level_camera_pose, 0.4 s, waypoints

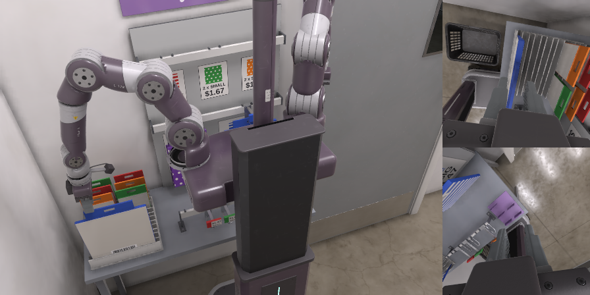R 315 722 1220, 0 100 0, 98 0 -21, 26. L -482 843 823, -10 99 6, -29 -9 95, 26. Base. Camera 1184, -4 61 79, 100 6 0
R579680555500600500598500479026 L379711456490599506471491595026 B500500500

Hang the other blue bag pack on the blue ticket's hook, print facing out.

L379718456489599507471490595000
